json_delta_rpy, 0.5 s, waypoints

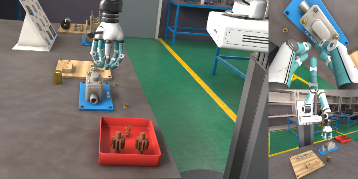R 519 127 124, 0 1 -100, 13 -99 -1, 26, tips 0 -21 147, 20 -7 147, 13 17 147, -12 17 146, -20 -6 147. Camera 346 1198 441, 6 -94 -35, -99 -10 9

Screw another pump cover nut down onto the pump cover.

{"arm": {"position": {"x": -11.2, "y": -81.2, "z": -16.2}, "rotation": {"roll": -0.4, "pitch": -0.1, "yaw": 49.4}, "grip": 0.17, "thumb": {"thumb_x": 0.0, "thumb_y": 0.1, "thumb_z": 0.0}, "index": {"index_x": -0.4, "index_y": 0.0, "index_z": 0.0}, "middle": {"middle_x": -0.4, "middle_y": -0.6, "middle_z": 0.0}, "ring": {"ring_x": 0.0, "ring_y": 0.3, "ring_z": 0.0}, "little": {"little_x": 0.5, "little_y": 0.1, "little_z": 0.0}}}
